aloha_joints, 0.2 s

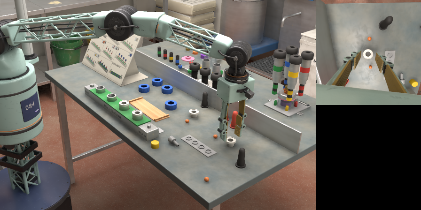R joints -2 74 29 0 77 40, 1133 35 64, 0 0 -100, -62 -79 0, 61. Torso joints 123. Base. Camera 1433 -1360 939, -36 80 -47, 91 41 0
[-0.031, 1.291, 0.514, 0.000, 1.340, 0.698, 0.35, 0.123, 0.000, 0.000, 0.000]

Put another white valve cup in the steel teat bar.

[-0.031, 1.287, 0.524, 0.000, 1.331, 0.698, 0.35, 0.123, 0.000, 0.000, 0.000]
